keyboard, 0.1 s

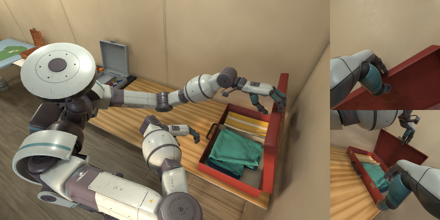R 82 805 618, 33 94 3, 94 -33 9, 80, tips 21 8 153, 30 109 155, 5 108 155. L 470 587 623, 55 76 -33, -66 65 38, 43, tips 21 -28 153, 30 -90 155, 6 -93 155. Base. Camera 1006, -3 67 74, 100 4 0

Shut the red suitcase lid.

L> f1 i1 j2 z4 thumb 0 -1 0 middle 0 1 -1
